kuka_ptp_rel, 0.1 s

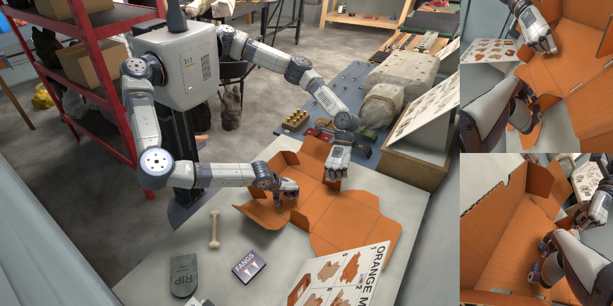R joints 62 32 -89 84 76 -34 -32, 572 -54 776, 22 -3 -98, 22 98 2, 15, tips 16 26 103, 18 68 104, 7 44 73, -9 41 65, -21 39 58. L joints 69 24 -84 53 109 -49 -82, 685 103 830, 28 0 -96, 1 100 0, 0, tips 17 -37 106, 19 -51 107, 6 -44 69, -10 -40 61, -21 -40 55. Torso joints 707. Base. Camera 838 -639 1555, -51 56 -65, 77 64 -5

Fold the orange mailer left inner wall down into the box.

R: PTP_REL {A1 0.06, A2 0.09, A3 0.04, A4 0.08, A5 0.14, A6 -0.05, A7 -0.08}
R: GRIP(18.7)
L: PTP_REL {A1 0.69, A2 2.83, A3 -2.06, A4 5.90, A5 -2.12, A6 3.64, A7 3.18}
L: SET_middle({middle_x 0.0, middle_y 0.0, middle_z -1.0})
SET_torso({t1 -1.0})
